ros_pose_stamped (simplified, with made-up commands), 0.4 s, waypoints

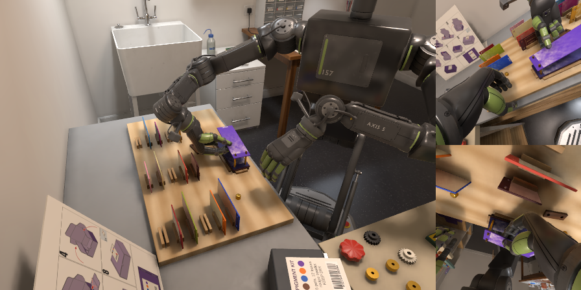R 394 -257 86, -53 83 -17, 0 -20 -98, 0, tips 15 39 123, 24 53 124, 7 53 125, -10 43 56, -22 42 51. L 430 -89 88, -9 -11 -99, -80 61 0, 35, tips 15 -22 125, 21 -71 125, 4 -72 126, -12 -73 122, -27 -75 109. Base. Camera 1046 66 618, -71 -39 -59, -48 88 0
right_pose: {position: {x: 0.3937, y: -0.2568, z: 0.0863}, orientation: {x: -0.744, y: -0.177, z: 0.213, w: 0.608}}
right_gripper: {position: 0.0000}
right_thumb: {thumb_x: 0.0152, thumb_y: 0.0393, thumb_z: 0.1235}
right_index: {index_x: 0.0239, index_y: 0.0530, index_z: 0.1245}
right_middle: {middle_x: 0.0069, middle_y: 0.0525, middle_z: 0.1246}
right_ring: {ring_x: -0.0099, ring_y: 0.0431, ring_z: 0.0559}
right_little: {little_x: -0.0220, little_y: 0.0422, little_z: 0.0508}
left_pose: {position: {x: 0.4297, y: -0.0888, z: 0.0883}, orientation: {x: 0.443, y: -0.894, z: 0.031, w: 0.066}}
left_gripper: {position: 0.0349}
left_thumb: {thumb_x: 0.0146, thumb_y: -0.0217, thumb_z: 0.1246}
left_index: {index_x: 0.0209, index_y: -0.0715, index_z: 0.1252}
left_middle: {middle_x: 0.0041, middle_y: -0.0716, middle_z: 0.1258}
left_ring: {ring_x: -0.0124, ring_y: -0.0727, ring_z: 0.1216}
left_little: {little_x: -0.0272, little_y: -0.0748, little_z: 0.1091}
base: {forward: 0.0000, left: 0.0000, turn_left: 0.000}

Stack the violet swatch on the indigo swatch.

right_pose: {position: {x: 0.3918, y: -0.2554, z: 0.0727}, orientation: {x: -0.756, y: -0.171, z: 0.213, w: 0.595}}
right_gripper: {position: 0.0002}
right_thumb: {thumb_x: 0.0169, thumb_y: 0.0502, thumb_z: 0.1195}
right_index: {index_x: 0.0228, index_y: 0.0487, index_z: 0.1228}
right_middle: {middle_x: 0.0060, middle_y: 0.0461, middle_z: 0.1217}
right_ring: {ring_x: -0.0100, ring_y: 0.0433, ring_z: 0.0559}
right_little: {little_x: -0.0217, little_y: 0.0422, little_z: 0.0507}
left_gripper: {position: 0.0351}
left_thumb: {thumb_x: 0.0147, thumb_y: -0.0213, thumb_z: 0.1246}
left_index: {index_x: 0.0209, index_y: -0.0718, index_z: 0.1257}
left_middle: {middle_x: 0.0041, middle_y: -0.0715, middle_z: 0.1258}
left_ring: {ring_x: -0.0125, ring_y: -0.0730, ring_z: 0.1217}
left_little: {little_x: -0.0271, little_y: -0.0747, little_z: 0.1091}
base: {forward: -0.0001, left: -0.0001, turn_left: 0.000}
